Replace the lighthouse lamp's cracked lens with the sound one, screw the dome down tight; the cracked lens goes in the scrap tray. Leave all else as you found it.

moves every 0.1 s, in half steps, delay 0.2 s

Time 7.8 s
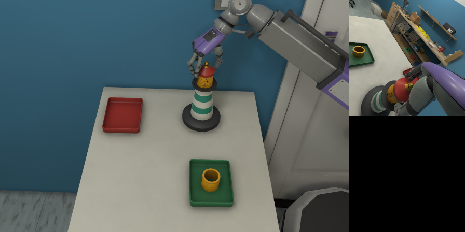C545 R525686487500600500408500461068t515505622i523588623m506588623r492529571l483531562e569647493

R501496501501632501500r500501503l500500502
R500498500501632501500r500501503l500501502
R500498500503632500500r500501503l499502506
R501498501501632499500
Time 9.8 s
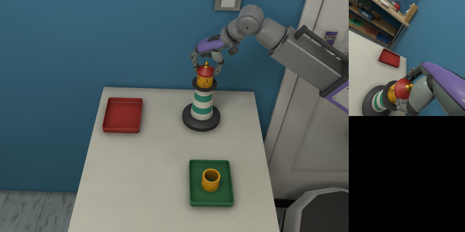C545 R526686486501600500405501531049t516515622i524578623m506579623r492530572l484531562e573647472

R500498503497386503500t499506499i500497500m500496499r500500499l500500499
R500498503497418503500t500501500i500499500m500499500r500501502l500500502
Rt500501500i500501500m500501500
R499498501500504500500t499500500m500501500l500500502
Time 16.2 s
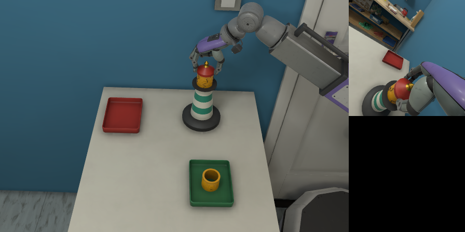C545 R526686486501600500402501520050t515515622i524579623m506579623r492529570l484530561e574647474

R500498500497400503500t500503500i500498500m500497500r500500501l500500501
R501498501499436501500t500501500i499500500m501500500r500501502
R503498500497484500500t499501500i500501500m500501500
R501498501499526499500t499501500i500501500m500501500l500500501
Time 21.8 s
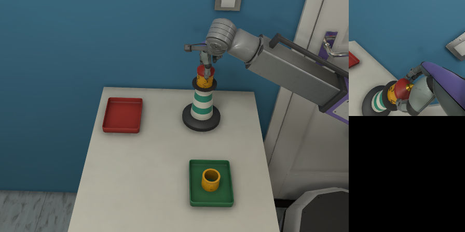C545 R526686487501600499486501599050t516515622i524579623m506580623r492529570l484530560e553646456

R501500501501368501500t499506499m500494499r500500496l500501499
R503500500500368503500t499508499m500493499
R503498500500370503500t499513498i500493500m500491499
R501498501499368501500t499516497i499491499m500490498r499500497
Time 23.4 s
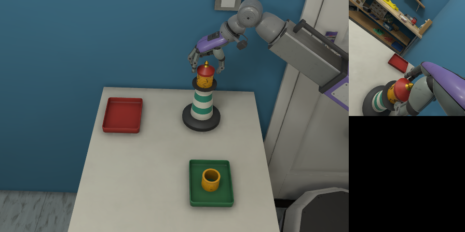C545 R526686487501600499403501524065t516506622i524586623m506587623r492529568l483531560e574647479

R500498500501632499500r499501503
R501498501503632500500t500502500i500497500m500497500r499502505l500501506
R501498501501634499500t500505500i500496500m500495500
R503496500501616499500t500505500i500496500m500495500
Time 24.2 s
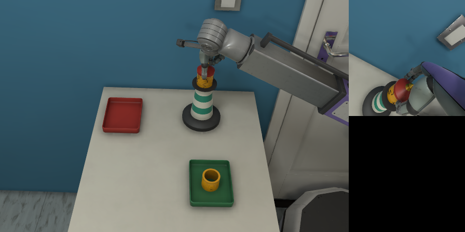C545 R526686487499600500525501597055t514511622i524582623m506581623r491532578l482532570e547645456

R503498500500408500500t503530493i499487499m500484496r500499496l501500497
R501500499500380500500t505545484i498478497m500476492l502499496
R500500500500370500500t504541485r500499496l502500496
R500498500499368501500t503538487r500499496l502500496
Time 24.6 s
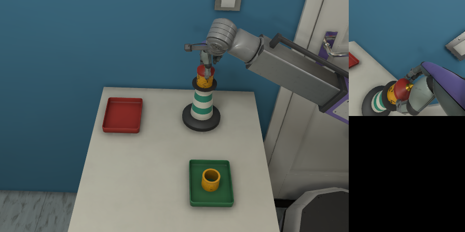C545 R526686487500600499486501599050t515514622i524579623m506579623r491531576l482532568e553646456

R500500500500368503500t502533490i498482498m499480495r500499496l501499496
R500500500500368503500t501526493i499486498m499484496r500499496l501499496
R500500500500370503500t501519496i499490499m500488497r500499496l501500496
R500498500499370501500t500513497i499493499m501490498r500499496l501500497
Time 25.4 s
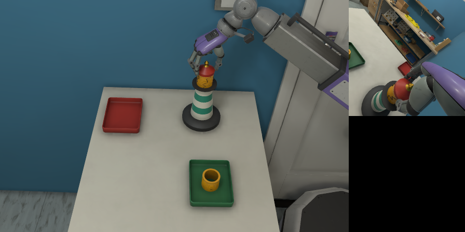C545 R526685486500600501406501465051t515513622i524579623m506579623r492529568l483530558e572646487

R501500501497504500500t499501500m500501500l500500502
R500500500499548499500t499500500i500501500m500501500
R501500499499592499500i500501500m500501500
R501498499500620500500t501496500i500505500m500505500
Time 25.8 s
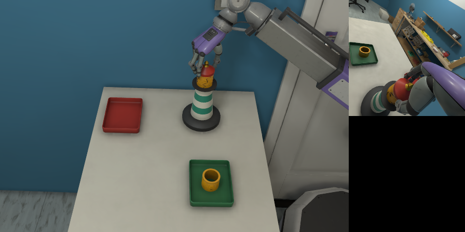C545 R526686487500600500414500449054t515512622i524581623m505581623r492530570l483530560e568646495

R501496499500630500500t501493499i500507500m501507500r500501503l500501504
R501498501500630500500t501496500i500505500l499501505
R501498501503632500500t500499500r500501503
R501498501503632500500r500501503
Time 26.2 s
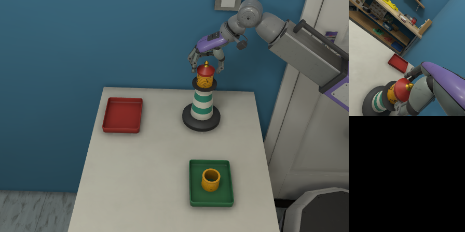C545 R526686487501600499403501525065t515506622i524587623m506586623r492530572l483531562e574647479

R500496500503634500500t500501500l500501502
R501496501503634500500t500505500i500497500m500497500r499500504l500501506
R500498500501632499500t500506500i500495500m500495500
R500498500501614499500r500500502
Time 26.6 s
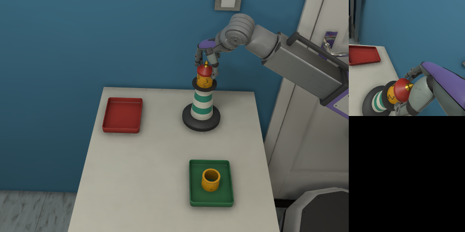C545 R526686487499600499459501591066t515507622i524588623m506588623r492531575l482532566e565646461

R500498500501584499500i500496500m500495500
R503498500t500497500i500495500m500495500
R503498500500496497500t501508499i499495500m500494499r500500498l501500499
R503498500500450497500t502528494i498486499m500485496r500499496l501499497
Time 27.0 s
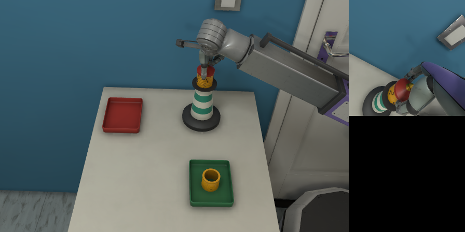C545 R526686487499600500526500597055t515512622i524582623m506582623r491531579l482532570e547645456

R501498501500408500500t504544485i498478497m499477493l501499496
R501498501499380501500t503542484i498477496m499477492r500499496l502499496
R501498501500370500500t503540486m500477493r500499496l502500496
R501498501501368501500t501534489i499482497m500481495r500499496l501500496
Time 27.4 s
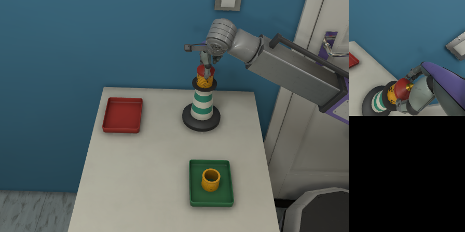C545 R526686487500600499486501599049t516515622i524578623m506579623r492531575l483531567e553646456

R501498501500368503500t500527492i499486498m500485496r500499496l501499496
R503498500500368503500t499520496i499490499m500489498r500499496l501499496
R501498501499368501500t499514497i499493499m500492498r500499496l500500496
R501498501499368501500t498510498i500495500m501493499r500499496
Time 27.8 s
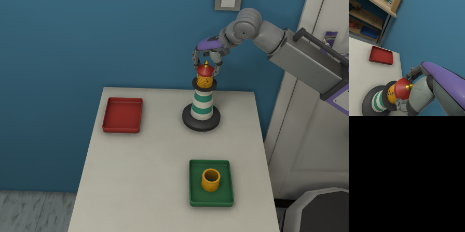C545 R526686486501600500414501551049t516515622i524578623m506579623r492529571l484530561e571647467

R501498501497366503500t498507499i500496500m501494499r500499496
R501498501497386503500t499504500i500498500m500497500r500500499
R500498503499418501500t500501500i499500500m499500500r500501502l500500501
R501498501499452501500t500501500m499501500
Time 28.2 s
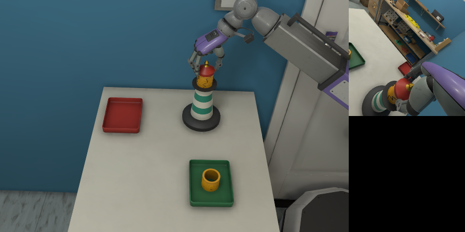C545 R526686486500600500409500458052t515513622i524579623m506580623r492528567l483531558e570646492

R501498501t500501500i500501500
Rt499500500i500501500m500501500
Ri500501500m500502500
Rt499496500i500505500m500505500l500500501
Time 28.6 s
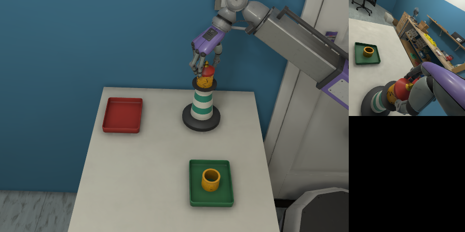C545 R526685486499600500420499440054t516512623i524581623m506581623r492529569l483531559e567646496

Rt499494499i500507500m500507500r500501504l500500506
R500498500500498500500t499496499i500505500m501504500r499501506l500501508
R500498500500502500500t500499500r500501503l500500505
R500498500500518500500t500501500r500501503l499501506
R503498500500542500500r500501503l499502504
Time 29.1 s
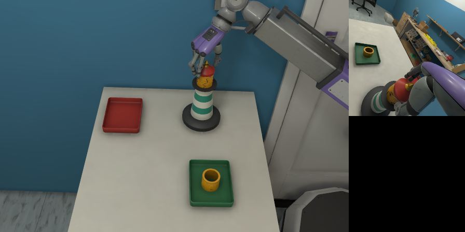C545 R526685487500600500421499439066t515506622i524587623m506587623r492530573l483531564e566646496

R503498500500578500500l499502504
R503498500500610500500
R501498499500628500500
R501498499500630500500
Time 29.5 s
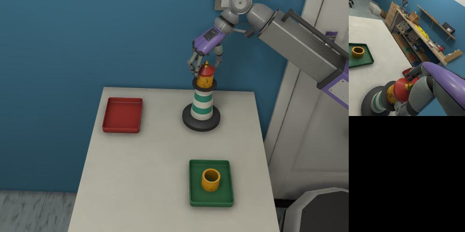C545 R526686487500600500407500463065t515507622i524587623m507587623r492531577l482532569e570646491

R500498500503632500500
R501498501503632500500
R501496501503632500500
R501496501503632500500t500502500i500498500m500498500
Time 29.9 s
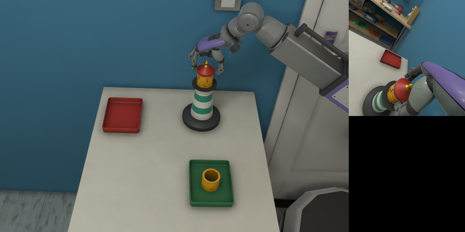C545 R526686487501600498412501547065t515507622i524587623m507587623r492531578l482533570e573647471

R500498500501634499500t500504500i500495500m500495500
R501498499501626499500t500504500i500495500m500495500
R501498499501596499500t500504500i500495500m500495500
R501498501500558497500i500496500m500496500
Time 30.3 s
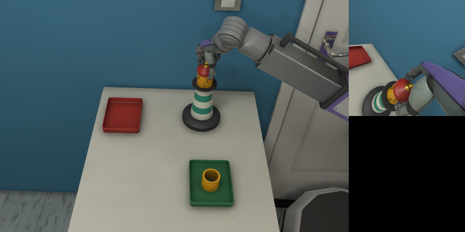C545 R526686487499600499482501598061t515509622i524585623m507585623r492531578l482533570e558646457

R501498501500512497500t500502500i500497500
R501498501500470497500t501509499i500495500m500494499r500500499l501500500
R503498500500424500500t503528494i499486499m499485496r500499496l501499497
R503498500500390500500t504543486i498478497m499477493
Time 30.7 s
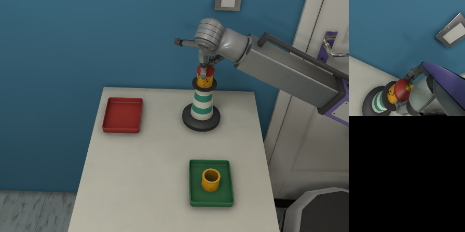C545 R526685487499600500526500597054t514512622i524580623m506581623r492531578l482533570e545645456

R503498500500372500500t503538488i498480497m500480494r500499496l502499496
R500498500500368500500t502536489m500480494r500499496l502500496
R500498500500368503500t501530492i498483498m500483496r500499496l502500496
R501498501500368503500t501524494i499487499m500486497r500499496l501499496
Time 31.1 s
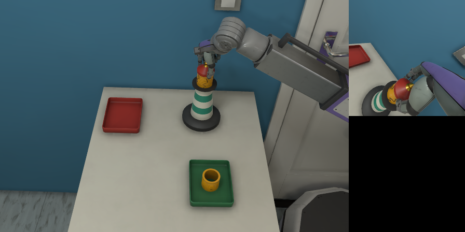C545 R526685487501600499462501593049t516514622i524579623m506579623r492530574l482531566e562646459

R501498501500368503500t501518496i499490499m500489498r500499496l500499496
R501498501499368501500t500513497i499492499m500491498r500499496l500499496
R500498500499368501500t499509499i499494500m500493499r500499496
R500498500499376501500t499506499i500496500m500496499
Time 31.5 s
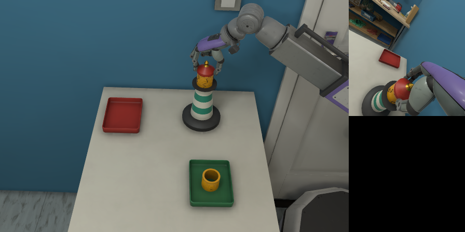C545 R526685486501600500404501529050t516514622i524579623m506579623r492529570l483531561e574647475

R500498500497404503500t500502500i500499500m500499500r500500501l500500501
R501498501496440501500t500501500i500501500m500501500r500501502l500500502
R501498501497488500500t500501500
R501498501499530499500t499500500i500501500m500501500
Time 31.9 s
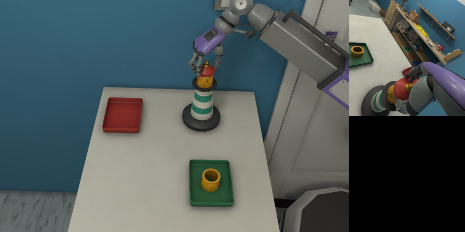C545 R526685486500600501413500450052t516512623i524579623m506579623r492528567l483530558e569646493

R501500499500576500500i500501500m500501500
R501500499500610500500t500497500i500503500m500504500
R501498499500628500500t501494499i500507500m500507500r500501503l500500502
R501496501500632500500t500496499i500505500r499501506
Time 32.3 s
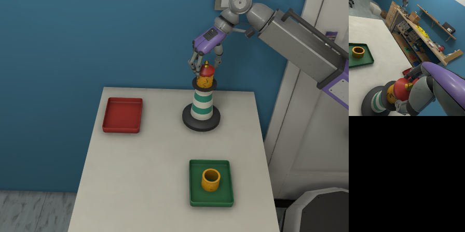C545 R526685487500600500407500463055t515511623i524581623m506581623r492529569l483530560e570646491

R501498501501634501500r499501506l499501507
R501498501503632500500t499501500m501501500r499501505l499501507
R500498500503632500500r500501503l500502507
R500496500501630499500i500499500m500498500r500501502l500502505
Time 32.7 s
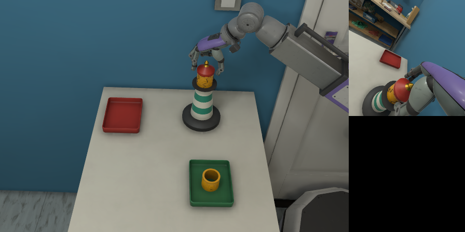C545 R526686487500600499418501557066t515507622i524587623m506587623r491530575l482530565e571647466

R501498501501632499500t500504500i500496500m500495500
R501498501501626499500t500504500
R501496499501598499500t500504500i500497500m500495500
R501496499501560499500t500503500i500497500m500495500
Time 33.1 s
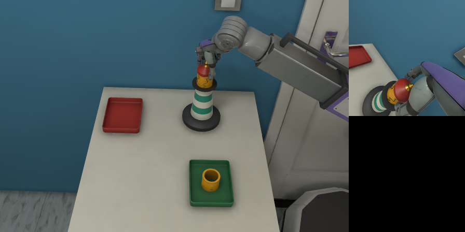C545 R526685487499600499481501598062t515508622i524585623m506585623r491531578l482532570e558646457

R503498500500512497500t500498500i500497500
R501498501500470497500i500497500m500499500
R501498501500424500500t501509499m500494499r500500499l501500500
R500498500500390500500t502529494i499488499m500485496r500499496l501499497
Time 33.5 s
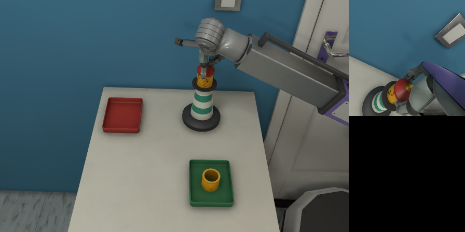C545 R526685487499600500526500597055t515511622i524581623m506581623r491531579l482532570e546645456

R503500500500372500500t504544485i498479497m499476492l501499496
R501498501501368501500t504545483i498478496m499474491r500499496l501499496
R501498501500370503500t503541485m500475492r500499496l502499496
R501498501500370503500t501536489i498482498m500479494r500499496l502500496
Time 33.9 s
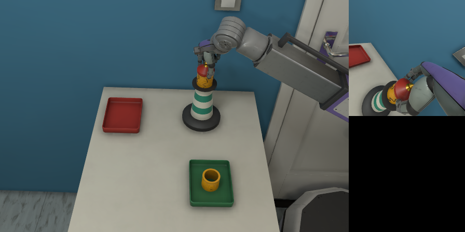C545 R526685487501600499462501592050t516514622i524579623m506579623r491531576l483531567e562646459

R500498500500368503500t500528493i499486499m500483496r500499496l501500496
R500500500500368503500t499521495i499490499m500487497r500499496l501499496
R500500500499368501500t499515497i499493500m501489498r500499496l500499496
R500500500499374501500t499509499i500496500m501493499r500500498l500500498
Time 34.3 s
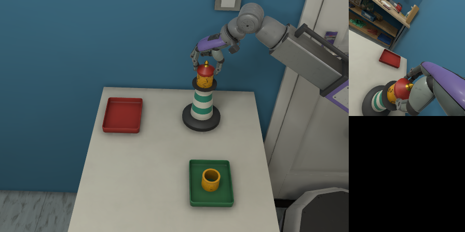C545 R526685486501600500404501528050t516515622i524579623m505579623r492530572l484531562e574646475

R499498501497404503500t500503500i500499500m500498500r500500501l500501501
R500498503497442503500t500501500i500501500m499500500r500501502
R501498501499488501500t500501500m499501500l500500502
R501500499499530499500t500501500i500501500m500501500l500500502
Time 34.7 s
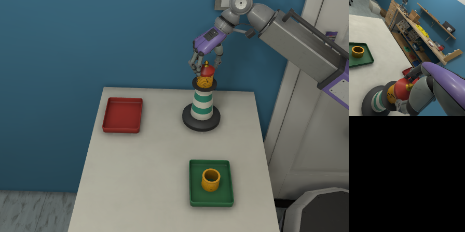C545 R526685486500600501413501450052t515512623i524579623m506579623r492529570l484530559e568646493

R501500499499578499500t500500499i500501500m500502500
R500498500500610500500t501498500i500503500m500504500
R503496500501628501500t501494500i500507500m500507500r500500502l500500503
R501498499501632501500t500494500i500507500r500501503
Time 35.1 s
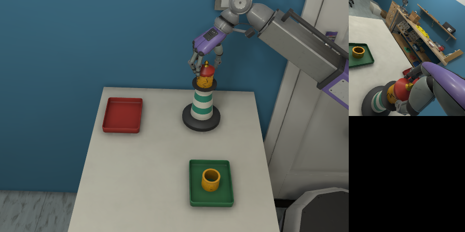C545 R526685487501600500407501463055t515511622i524581623m505581623r492530571l484531561e570646491

R501498501501632501500t499498500i500504500m501503500r500501503l499500503
R500498503501630501500i499500500r500501503l499500503
R501496501503630500500i500499500r500501503l499502506
R500496500501632499500t500503500i500501500m500498500l499502506
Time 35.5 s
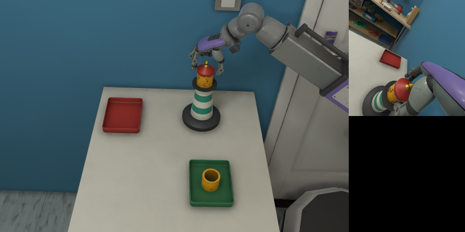C545 R526686487500600499412501548067t516506622i524589623m506587623r492531574l483531564e573647471

R500498500501634499500t500506500i500497500m500495500
R500498500501626499500t500509500i500494500
R501498499501596499500t500509500i500490500m500495500
R501498501501564499500t500498500i500496500m500494500
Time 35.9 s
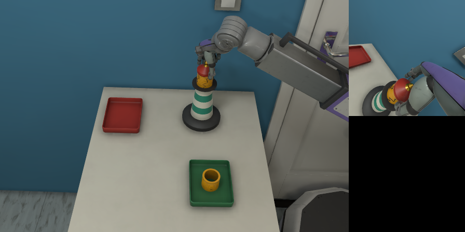C545 R526685487499600499482501598062t515509622i524588623m506585623r492532578l482532570e557646457

R503498503501530499500t501495500i500496500
Rt501508498i499496500m500494498r500499499l501500500
Rt502529493i499486499m500485495r500499496l501499497
R501498499t504545485i498478497m499477492l502499496
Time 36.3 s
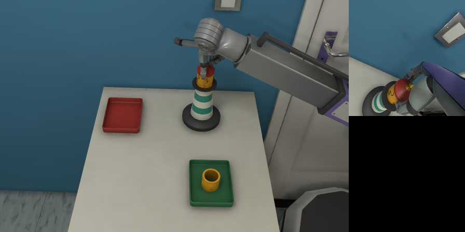C545 R526685487499600500530500595055t515511623i524580623m506580624r492532578l481532570e544645456

Rt504545483i498476495m499475491r500499496
R503496500499490499500t505545482i497474495m499472491r500499496l502500496
R503496500500474500500t504542484i497476495m499474491r500499496l501499496
R503496500500442500500t503537488i498480497m500478494r500499496l501499496
